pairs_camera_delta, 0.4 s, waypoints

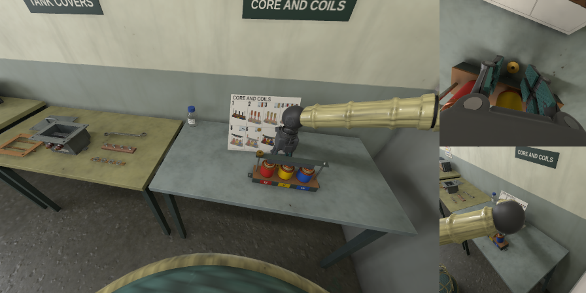R 274 62 795, 0 73 68, 100 6 -6, 47. Base. Camera 643, 0 -73 -68

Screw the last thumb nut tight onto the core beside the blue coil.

position x=+1 y=+22 z=+20 rotation rx=+0.2 ry=+0.2 rz=+0.0 | base forward=+0 left=+0 turn_left=+0.0
